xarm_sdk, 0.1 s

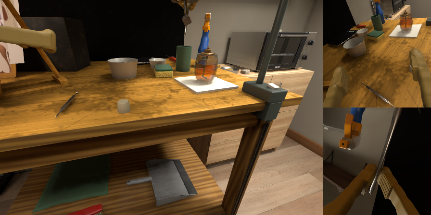R 803 -316 245, 82 -55 -19, 56 83 4, 4. L 492 101 141, 60 -77 -22, -79 -61 0, 100. Camera 177 -26 152, 86 -25 -45, -28 -96 0
right.set_servo_cartesian([803.0, -316.2, 245.4, 166.8, 78.8, 132.8])
right.set_gripper_position(38)
left.set_servo_cartesian([491.9, 101.3, 141.1, -178.9, -77.2, -53.2])
left.set_gripper_position(849)

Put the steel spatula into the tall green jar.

right.set_servo_cartesian([815.8, -321.5, 241.9, 181.7, 82.2, 149.2])
right.set_gripper_position(0)
left.set_servo_cartesian([491.3, 101.3, 141.4, -178.9, -77.3, -53.3])
